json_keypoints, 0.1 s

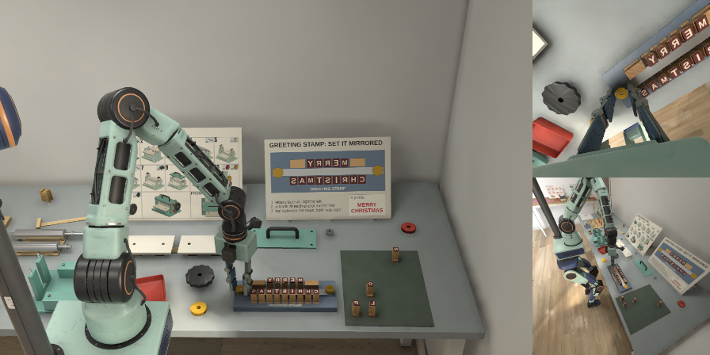R 284 -246 851, 0 0 -100, -36 -93 0, 29. Base. Camera -854 -426 2015, 81 7 -58, 5 -100 -4
{"arm": {"points": [284.8, -245.8, 971.0, 293.3, -223.0, 851.0, 275.4, -268.7, 851.1]}, "base": [0.0, 0.0, 0.000]}

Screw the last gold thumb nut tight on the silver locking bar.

{"arm": {"points": [284.8, -245.6, 971.0, 280.9, -221.5, 851.0, 287.8, -270.1, 851.1]}}
